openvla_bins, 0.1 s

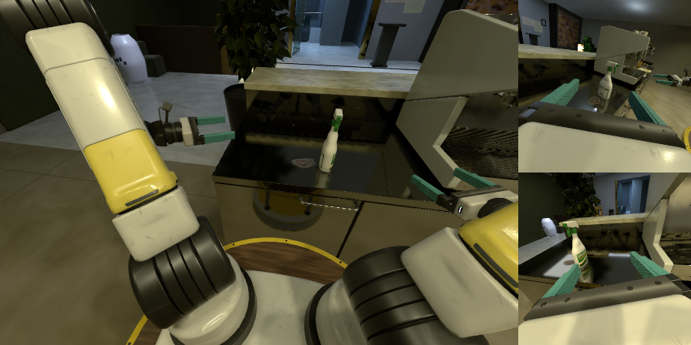R 494 12 577, -7 -47 88, 99 -17 -1, 110. L -112 -155 708, 93 -18 33, 36 60 -71, 110. Camera 592, 0 -77 -63

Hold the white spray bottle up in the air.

120 121 143 121 131 133 255 128 128 128 128 128 128 255
